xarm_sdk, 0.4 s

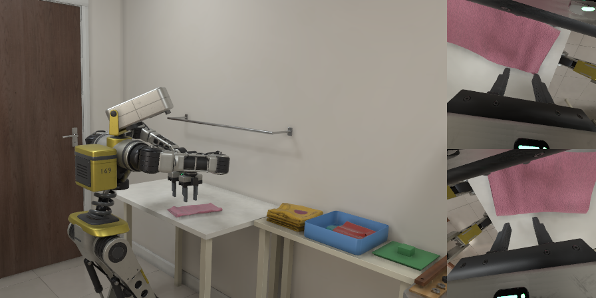R 411 -34 89, 1 0 -100, 99 -10 1, 45. L 422 68 90, 1 0 -100, -99 10 -1, 47. Base. Camera -818 -1499 649, 69 70 -16, 72 -70 4
right.set_servo_cartesian([411.1, -34.4, 88.5, 179.6, 0.1, 84.2])
right.set_gripper_position(350)
left.set_servo_cartesian([421.6, 68.4, 90.2, -179.7, -0.1, -96.0])
left.set_gripper_position(365)
base.move(0.0, 0.0, 0.0)

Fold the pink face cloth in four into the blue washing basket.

right.set_servo_cartesian([417.7, -35.0, 88.6, 180.1, -0.2, 83.7])
left.set_servo_cartesian([428.3, 68.1, 89.0, -180.1, 0.2, -96.5])
